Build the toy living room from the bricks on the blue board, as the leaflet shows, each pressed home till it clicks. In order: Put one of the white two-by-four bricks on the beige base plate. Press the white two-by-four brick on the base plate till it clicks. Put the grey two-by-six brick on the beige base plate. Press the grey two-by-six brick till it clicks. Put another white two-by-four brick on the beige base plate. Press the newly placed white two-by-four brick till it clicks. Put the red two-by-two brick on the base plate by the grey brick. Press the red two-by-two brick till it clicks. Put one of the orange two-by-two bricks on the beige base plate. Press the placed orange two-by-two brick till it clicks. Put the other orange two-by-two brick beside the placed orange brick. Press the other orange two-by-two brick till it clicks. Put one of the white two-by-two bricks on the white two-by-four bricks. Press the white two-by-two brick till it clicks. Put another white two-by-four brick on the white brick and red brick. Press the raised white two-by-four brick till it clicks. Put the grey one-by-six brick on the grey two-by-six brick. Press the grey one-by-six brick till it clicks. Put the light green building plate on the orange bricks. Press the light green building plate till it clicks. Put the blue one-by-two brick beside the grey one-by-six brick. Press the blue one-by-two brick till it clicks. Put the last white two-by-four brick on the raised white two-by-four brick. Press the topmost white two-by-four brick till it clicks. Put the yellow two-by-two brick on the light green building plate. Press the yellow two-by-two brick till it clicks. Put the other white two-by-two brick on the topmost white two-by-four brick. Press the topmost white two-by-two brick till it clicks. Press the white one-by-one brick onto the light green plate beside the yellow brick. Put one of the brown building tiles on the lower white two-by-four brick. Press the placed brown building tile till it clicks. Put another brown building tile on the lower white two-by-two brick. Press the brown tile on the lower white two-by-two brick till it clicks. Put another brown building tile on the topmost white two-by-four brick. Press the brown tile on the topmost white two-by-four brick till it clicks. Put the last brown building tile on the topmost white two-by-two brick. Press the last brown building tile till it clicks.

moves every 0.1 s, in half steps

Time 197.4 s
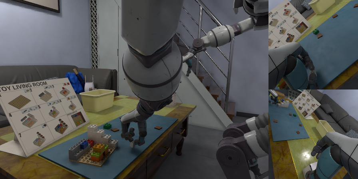C509 R594522584500600500402500481050t522523653i530593655m506593654e720423569 L498581417500600500577500436001t524459634i528429636m509446581e505461306

L490458497500496500500
L485462497500492500500m500498498
L474466492500488500500
L459468489499484498500
L438474482499476498500
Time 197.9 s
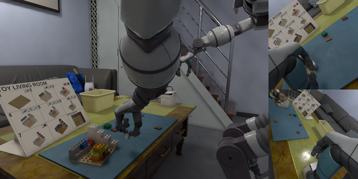C509 R594522584500600500402500481050t522523653i530593655m506593654e720423569 L492572415500600500583500444002t524459634i528429636m509444579e506456302

L416482476500464500500e494482499
L409494473498462501500
L420502478498468501500
L444514482498476501500
L467522490498484501500
